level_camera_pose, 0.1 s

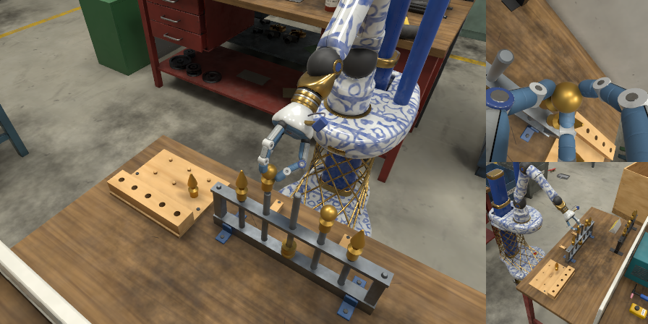R 55 507 501, -47 60 -65, -88 -27 39, 27, tips 0 -22 146, 19 12 146, -17 10 146. Base. Camera 777, 0 69 72, 100 0 0
R514627375453560435412473539027t500500500i500500500m500500500 B500500500

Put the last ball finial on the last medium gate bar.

R514627375453559434412473539012t500514494i486492493m515492493
